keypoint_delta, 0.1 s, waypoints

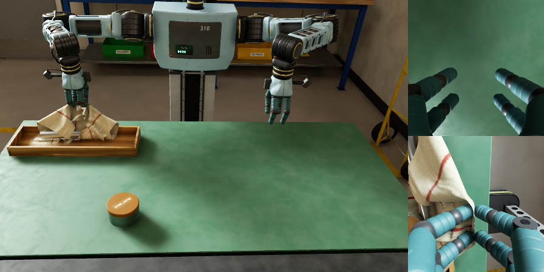R -403 605 1085, -1 99 17, -5 -17 98, 0, tips 19 -10 129, 19 5 128, -19 5 128, -19 -10 128. L 248 564 977, 0 100 0, 4 0 -100, 44, tips 18 30 131, 19 -30 131, -19 -30 131, -19 31 131. Base. Camera 706, 2 56 83, 100 -4 0

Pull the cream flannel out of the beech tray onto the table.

R500495492501501502502501502t500522488i500470477m500467475r500533477 L500500500501500505500500496t500501500i500500500m500500500r500500500 B500500500
